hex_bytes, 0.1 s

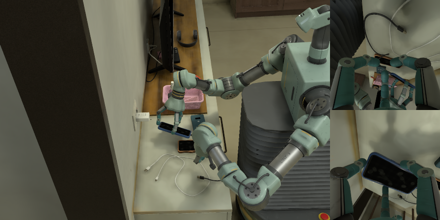R -55 1186 1337, -29 92 -28, 94 21 -28, 87, tips 0 -55 148, 40 24 148, -45 28 148. L 98 1170 1125, 6 89 44, -72 35 -60, 27, tips 0 21 132, 19 -11 132, -18 -11 133. Base. Camera 1280, -4 63 77, 100 7 0

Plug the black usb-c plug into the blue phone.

8C377C83379F8B68457CC80080080080080080080080080080680E7ED7A7881853D00800800800800800800800800800800800800
